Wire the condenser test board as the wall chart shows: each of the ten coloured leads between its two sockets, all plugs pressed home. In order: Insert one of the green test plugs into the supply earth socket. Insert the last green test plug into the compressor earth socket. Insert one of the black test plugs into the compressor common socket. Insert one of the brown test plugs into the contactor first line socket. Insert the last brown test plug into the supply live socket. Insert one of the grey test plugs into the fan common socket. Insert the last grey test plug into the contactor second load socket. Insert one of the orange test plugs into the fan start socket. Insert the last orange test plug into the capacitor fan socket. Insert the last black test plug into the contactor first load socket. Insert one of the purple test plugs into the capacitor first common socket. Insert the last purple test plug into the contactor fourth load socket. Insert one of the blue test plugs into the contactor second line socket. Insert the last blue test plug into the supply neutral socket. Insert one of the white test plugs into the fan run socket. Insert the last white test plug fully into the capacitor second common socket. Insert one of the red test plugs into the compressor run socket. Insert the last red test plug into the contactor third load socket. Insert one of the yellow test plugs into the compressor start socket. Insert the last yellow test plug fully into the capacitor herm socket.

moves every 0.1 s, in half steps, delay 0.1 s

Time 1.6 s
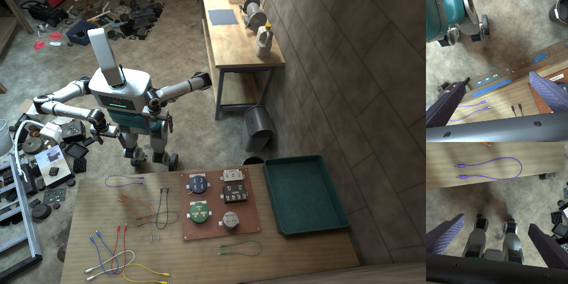C559 R374793415500600500401500515128e303734436 L440781436500600500599500485128e501723479

hold
R484498502497500497500 L504500491501492503500
R460494502492502492500 L510500478500478509500
R434490501489504486500 L513500471501466513500
R413490503482504481500 L516502468501456518500
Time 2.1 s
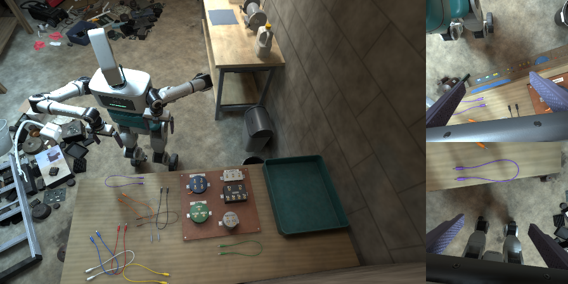C559 R368792415504600496401505516128e296734438 L442781433495600500600505496128e502725479

R402492504479504479500 L515504465500450520500
R400490504476504480500e371530587 L515504465501448518500
R400490504475506482500 L517504466503448519500
R400490504474506484500 L517506466502450521500
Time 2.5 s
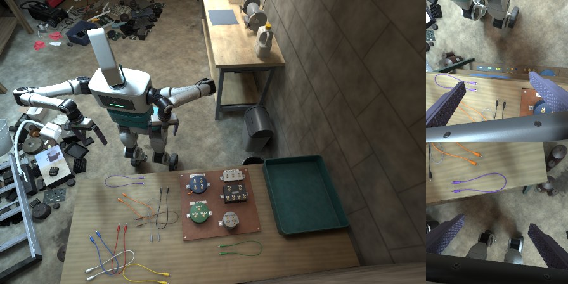C559 R346790416520596478404524517128e268740453 L445782425480598497592519534128e508734480

R400492504473506486500 L517506466500450520500e520554509
R398492503473506488500 L516506468501450518500e515546511
R406494504475506491500 L516506470501450518500e513544515
R424496503481504494500 L516508470502450521500e508524532
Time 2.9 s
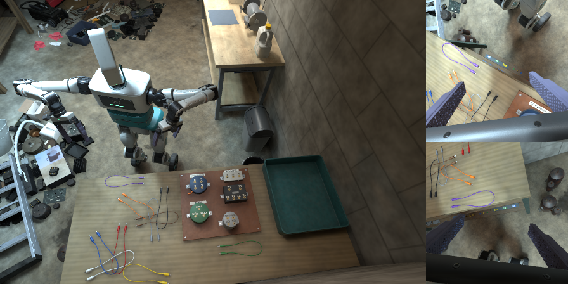C559 R322788417529584455409539514128e244755488 L449783417466593486564533570128e513749482

R453498501490504498500 L518510471502452521500e500494550
R480500500 L518510471502452521500
L516512470502452521500
R501500498500500500500 L516512470501452522500
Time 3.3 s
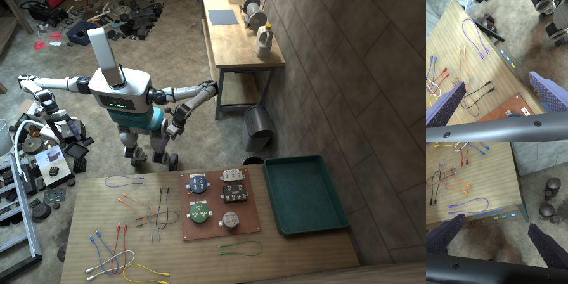C559 R316788417530582451410540513128e242759496 L453785410459587473527540588128e513747493

L514512473500456520500
L513512475500464515500
L508510482500478509500
L503504493500492504500
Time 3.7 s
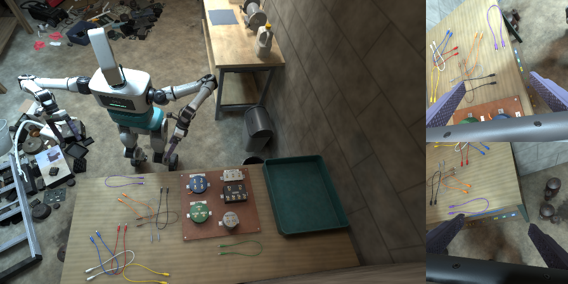C559 R316788417530582451410541513128e242759496 L455788405457582462498541591128e511744500

hold
hold
L500500500
B500500502
B500500508
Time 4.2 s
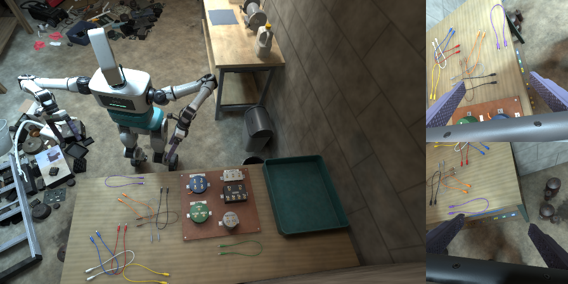C559 R316788417530582451410541513128e242759496 L456788405457582462497541591128e511744500

B501500517
B501500525
B501500533
L502500501 B501500541
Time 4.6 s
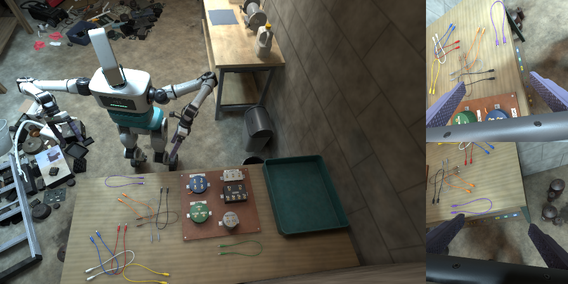C559 R320788413532582452409541508128e243759489 L460788408459582460493541591128e511744506

B501500548
R503500499 B501500554
B502500559
B502500565
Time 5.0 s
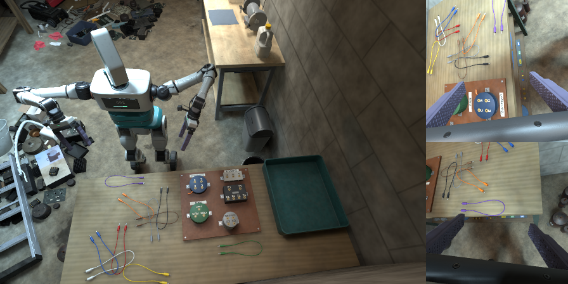C559 R337788404540582458409541493128e249759462 L476788423466582454477541588128e509744531

L502500501 B502500570
L501500503 B502500573
R500500500 B503500576
B503500579
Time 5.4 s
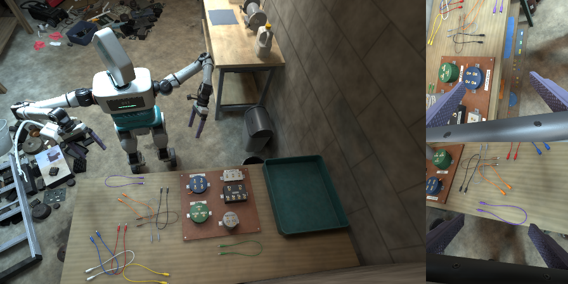C559 R361788396548582468413541473128e263759432 L492788445477582447458541581128e500744558

B502501580
B502501580
B502500579
B502500578
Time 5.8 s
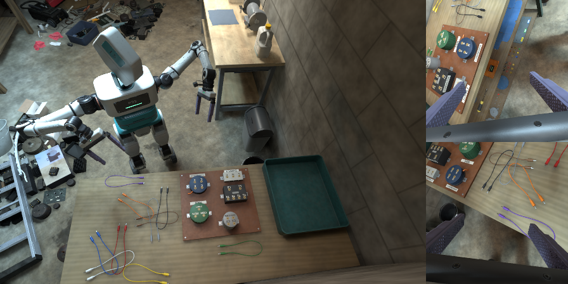C559 R390788394554582481422541452128e285759404 L505788474491582443440541568128e484744586

B502500576
B502500573
B502500570
B502500565
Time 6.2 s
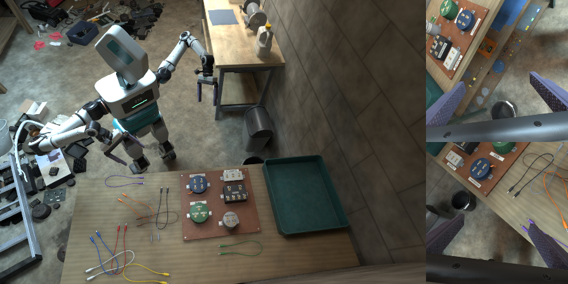C559 R413788397557582493433541437128e305759389 L509788499503582442427541554128e468744602

B502500559
B502500553
B502500547
L501500498 B501500540
